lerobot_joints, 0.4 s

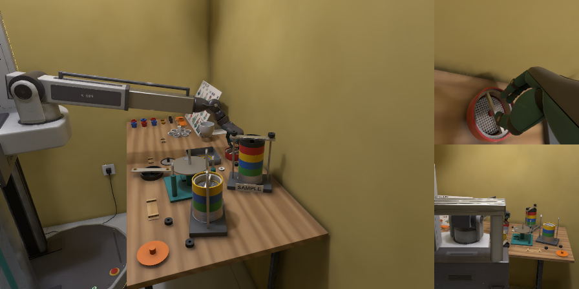R joints 14 80 260 -23 -49 40, 849 -242 843, 0 -1 -100, 73 -68 1, 25, tips 15 28 122, 24 68 123, 7 67 123, -8 31 78, -18 32 70. Torso joints 672. Base. Camera 204 -1240 1376, 43 80 -40, 88 -47 0
{"j1.pos": 14.0, "j2.pos": 80.0, "j3.pos": 260.3, "j4.pos": -23.3, "j5.pos": -48.9, "j6.pos": 39.5, "grip.pos": 27, "thumb_x.pos": 15.3, "thumb_y.pos": 27.8, "thumb_z.pos": 122.1, "index_x.pos": 23.6, "index_y.pos": 68.0, "index_z.pos": 122.8, "middle_x.pos": 6.5, "middle_y.pos": 67.4, "middle_z.pos": 122.7, "ring_x.pos": -8.5, "ring_y.pos": 31.1, "ring_z.pos": 78.3, "little_x.pos": -18.2, "little_y.pos": 32.0, "little_z.pos": 70.4, "t1.pos": 671.8, "forward.pos": 0.0, "left.pos": 0.0, "turn_left.pos": 0.0}

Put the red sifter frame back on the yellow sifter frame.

{"j1.pos": 13.6, "j2.pos": 79.7, "j3.pos": 266.3, "j4.pos": -23.8, "j5.pos": -48.9, "j6.pos": 40.4, "grip.pos": 27, "thumb_x.pos": 15.4, "thumb_y.pos": 28.1, "thumb_z.pos": 121.6, "index_x.pos": 23.6, "index_y.pos": 68.4, "index_z.pos": 123.0, "middle_x.pos": 6.5, "middle_y.pos": 67.6, "middle_z.pos": 122.7, "ring_x.pos": -8.5, "ring_y.pos": 31.0, "ring_z.pos": 77.9, "little_x.pos": -18.3, "little_y.pos": 31.9, "little_z.pos": 70.6, "t1.pos": 671.8, "forward.pos": 0.0, "left.pos": 0.0, "turn_left.pos": 0.0}
